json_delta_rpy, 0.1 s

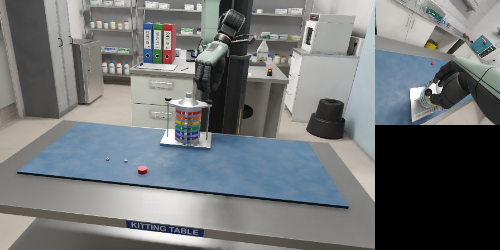R 425 243 238, 0 0 -100, 98 -18 0, 30, tips 19 32 148, 31 81 150, 8 81 150, -13 50 76. Base. Camera 1317 778 510, -75 -53 -38, -59 81 4

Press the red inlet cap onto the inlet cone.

{"arm": {"ring": {"ring_x": 0.0, "ring_y": -0.8, "ring_z": 1.5}}}
